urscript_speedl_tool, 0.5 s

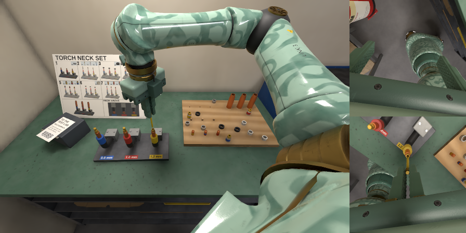R -74 285 315, 1 100 1, 58 -1 82, 7. L -409 216 -46, 0 100 0, 77 0 64, 110. Base. Head -40 44. Camera 514, 0 69 72, 100 0 0

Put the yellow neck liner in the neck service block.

speedl(in_tool([-0.001, 0.001, 0.012, 0.00, 0.00, 0.00]), a=5) # right
rq_move(255) # right
speedl(in_tool([0.000, 0.000, 0.000, 0.00, 0.00, 0.00]), a=5) # left
rq_move(0) # left
set_base([0.000, 0.000, 0.000])
set_head([0.00, 0.00])
